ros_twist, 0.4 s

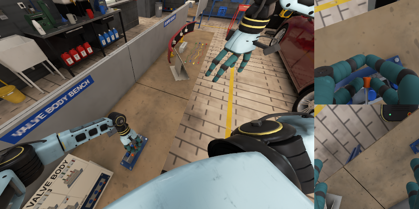R 313 -421 556, 0 0 -100, 0 100 0, 112, tips 19 -66 131, 19 66 131, -19 66 131, -19 -66 131. L 326 -2 162, -45 -13 -88, -28 96 1, 0, tips 19 5 130, 19 -8 130, -19 -11 131, -19 12 131. Base. Camera 120 -35 795, 55 -27 -79, -45 -90 0

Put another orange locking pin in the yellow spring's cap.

right_twist: {linear: {x: 0.001, y: -0.001, z: -0.001}, angular: {x: 0.00, y: 0.00, z: 0.00}}
right_gripper: {position: 0.112}
right_thumb: {thumb_x: 0.000, thumb_y: 0.000, thumb_z: 0.000}
right_index: {index_x: 0.000, index_y: 0.000, index_z: 0.000}
right_middle: {middle_x: 0.000, middle_y: 0.000, middle_z: 0.000}
right_ring: {ring_x: 0.000, ring_y: 0.000, ring_z: 0.000}
left_twist: {linear: {x: -0.059, y: -0.090, z: -0.083}, angular: {x: -0.05, y: 0.12, z: 0.70}}
left_gripper: {position: 0.000}
left_thumb: {thumb_x: 0.000, thumb_y: 0.000, thumb_z: 0.000}
left_index: {index_x: 0.000, index_y: 0.000, index_z: 0.000}
left_middle: {middle_x: 0.000, middle_y: 0.000, middle_z: 0.000}
left_ring: {ring_x: 0.000, ring_y: 0.000, ring_z: 0.000}
cmd_vel: {linear: {x: 0.000, y: 0.000}, angular: {z: 0.000}}
